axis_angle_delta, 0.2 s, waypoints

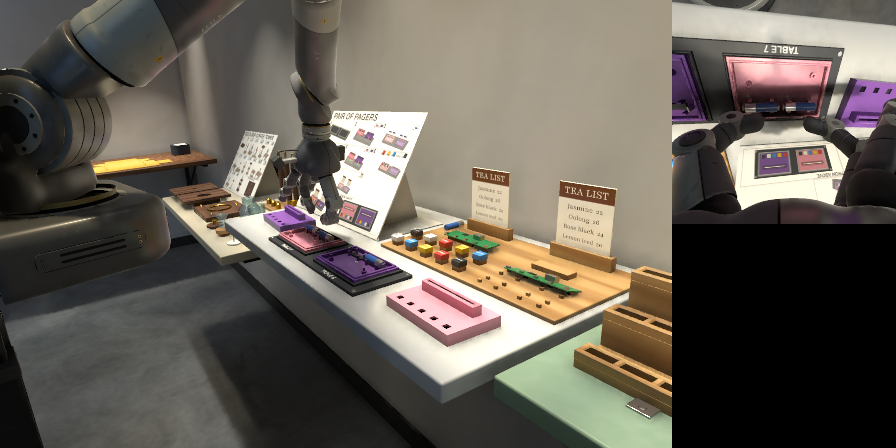R 550 107 54, 3 13 -99, 19 97 14, 48, tips 0 -37 158, 30 125 157, 0 35 160, -30 124 157. Base. Camera -45 -681 327, 61 74 -29, 76 -65 -7

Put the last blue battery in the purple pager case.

position: 0.7 -2.2 0.3; gripper: 3.3; thumb: 0.0 0.9 0.0; index: 0.0 0.0 0.0; middle: 0.0 -1.0 0.0; ring: 0.0 0.0 0.0
base: 0.0 0.0 0.0
